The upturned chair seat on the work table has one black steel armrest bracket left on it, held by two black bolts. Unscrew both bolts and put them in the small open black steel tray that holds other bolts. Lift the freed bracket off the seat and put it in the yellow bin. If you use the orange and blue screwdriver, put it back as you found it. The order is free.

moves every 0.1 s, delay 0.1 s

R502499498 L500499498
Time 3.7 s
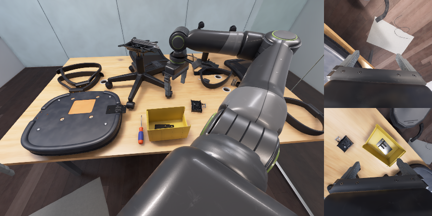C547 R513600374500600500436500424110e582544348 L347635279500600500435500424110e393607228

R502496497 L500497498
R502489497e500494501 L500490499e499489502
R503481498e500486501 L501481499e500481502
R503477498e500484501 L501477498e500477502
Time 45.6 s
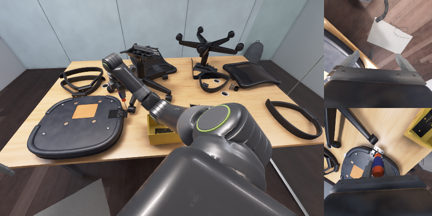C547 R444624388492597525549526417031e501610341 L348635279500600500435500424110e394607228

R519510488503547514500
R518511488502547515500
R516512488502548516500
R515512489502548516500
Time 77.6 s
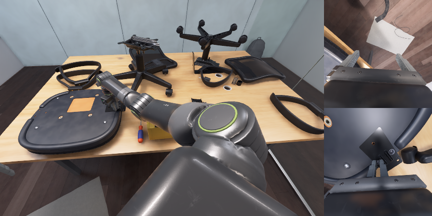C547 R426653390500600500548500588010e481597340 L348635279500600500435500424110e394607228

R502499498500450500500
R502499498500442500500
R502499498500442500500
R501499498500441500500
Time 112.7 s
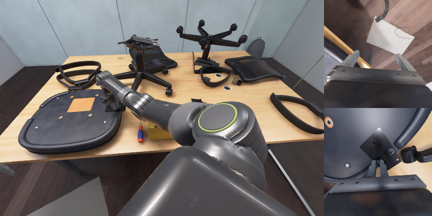C547 R426652390500600500548500588011e481597340 L348635279500600500435500424110e394607228

R501500497500475500500
R501499497500450500500
R501499497500441500500
R501499497500440500500
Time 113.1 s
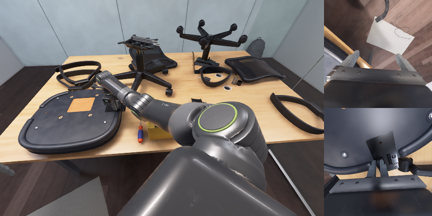C547 R426652390500600500492500600011e481597339 L348636279500600500435500424110e394607228

R501499497500440500500
R501499497500440500500
R501499497500440500500
R501499497500440500500
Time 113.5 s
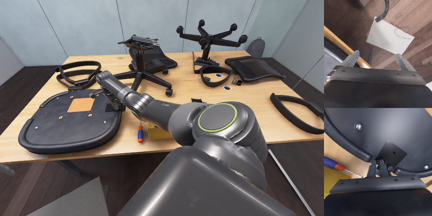C547 R426652390500600500417500556011e481597339 L348635279500600500435500424110e394607228

R501499497500441500500
R501499497500440500500
R501499497499440500500
R501499497500440500500
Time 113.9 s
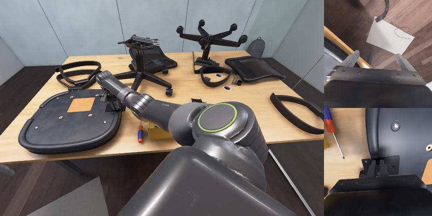C547 R426652390500600500405500470011e481597340 L348635279500600500435500424110e394607228

R501499497500440500500
R501499497500441499500
R501499497500441500500
R501499497500440500500
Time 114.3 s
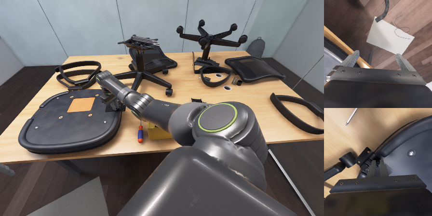C547 R426652390500600500464500407011e481597340 L348635279500600500435500424110e394607228

R501499497500440500500
R501499497500441500500
R501499497500441500500
R501499497500440500500
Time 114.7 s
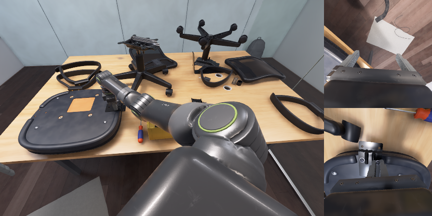C547 R426652390500600500550500413011e481597340 L348635279500600500435500424110e394607228

R501499497500440500500
R501499497500441500500
R501499497500441500500
R501499497500441500510
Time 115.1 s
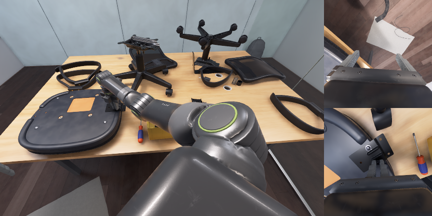C547 R426652390500600500599500485011e481597340 L348635279500600500435500424110e394607228

R501499497500440500505
R501499497500444500500
R501499497500466500500
R502499499500488500500
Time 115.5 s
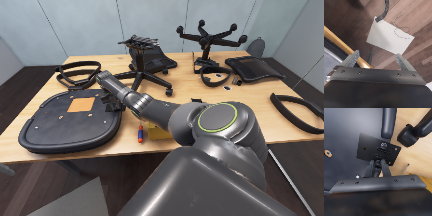C547 R426652389500600500583500556019e481597340 L348635279500600500435500424110e394607228

hold
hold
hold
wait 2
R501498498500525500500
